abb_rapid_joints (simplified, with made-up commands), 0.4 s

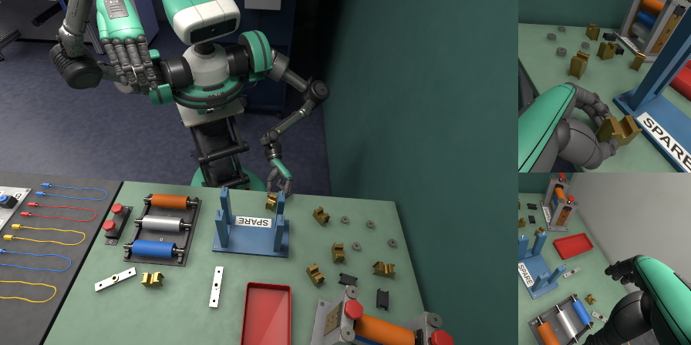R joints 143 40 -71 75 -90 115 -145, 444 -224 536, 0 0 -100, 100 0 0, 96, tips 15 -12 123, 21 106 124, 4 106 125, -13 107 122, -28 104 102. L joints 59 48 -75 119 2 -63 142, 557 61 36, 50 -63 -59, -78 -63 0, 21, tips 15 -29 124, 23 -65 125, 6 -65 124, -10 -40 58, -21 -40 53. Torso joints 231. Base. Camera 1023 -222 849, -57 27 -78, 41 91 1
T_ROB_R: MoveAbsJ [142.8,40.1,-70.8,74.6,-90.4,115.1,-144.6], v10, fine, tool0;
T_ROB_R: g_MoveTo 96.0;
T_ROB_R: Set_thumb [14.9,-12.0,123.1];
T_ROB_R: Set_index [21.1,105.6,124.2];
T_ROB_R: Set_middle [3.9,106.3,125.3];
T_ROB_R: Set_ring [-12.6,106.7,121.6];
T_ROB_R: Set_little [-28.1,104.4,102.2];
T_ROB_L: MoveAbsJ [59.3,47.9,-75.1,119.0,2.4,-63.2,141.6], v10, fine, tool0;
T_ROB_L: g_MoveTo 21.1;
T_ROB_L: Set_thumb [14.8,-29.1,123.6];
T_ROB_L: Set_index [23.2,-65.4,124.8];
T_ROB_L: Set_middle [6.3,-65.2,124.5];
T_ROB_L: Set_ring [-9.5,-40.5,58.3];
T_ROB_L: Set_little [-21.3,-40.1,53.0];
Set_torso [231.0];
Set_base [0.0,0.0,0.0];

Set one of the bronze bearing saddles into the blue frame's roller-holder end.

T_ROB_R: MoveAbsJ [142.8,40.1,-70.7,74.7,-90.4,115.1,-144.5], v10, fine, tool0;
T_ROB_L: MoveAbsJ [62.2,46.0,-72.2,121.3,7.2,-68.5,138.6], v150, fine, tool0;
T_ROB_L: g_MoveTo 6.5;
T_ROB_L: Set_thumb [18.8,-59.1,111.6];
T_ROB_L: Set_index [21.4,-49.8,119.6];
T_ROB_L: Set_middle [5.6,-50.6,118.5];
T_ROB_L: Set_ring [-10.5,-42.0,56.3];
T_ROB_L: Set_little [-21.2,-40.7,52.1];
Set_base [0.0,0.1,0.0];
